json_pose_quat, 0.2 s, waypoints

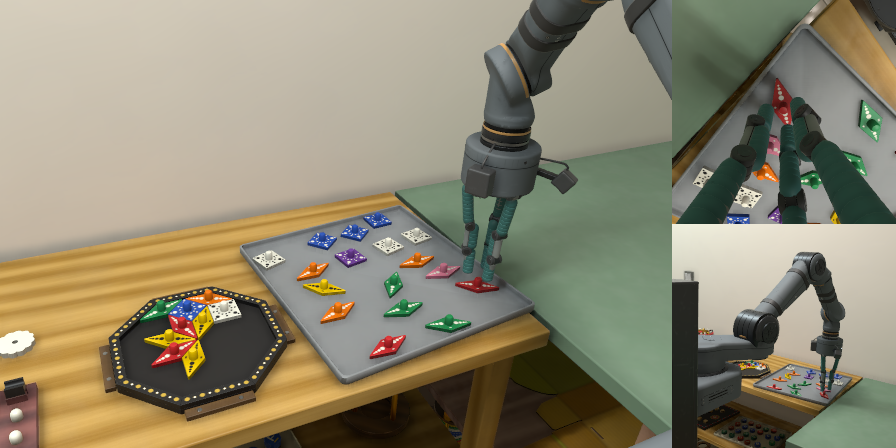R 576 -150 47, 0 1 -100, -100 3 0, 22. Base. Camera -10 365 535, 79 -37 -49, -41 -91 3
{"arm": {"position": [0.576, -0.150, 0.047], "rotation": [0.003, -0.696, 0.718, 0.003], "gripper": 0.022}, "base": [0.000, 0.000, 0.000]}

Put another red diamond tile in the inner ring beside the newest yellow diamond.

{"arm": {"position": [0.576, -0.150, 0.046], "rotation": [0.003, -0.695, 0.719, 0.001]}}
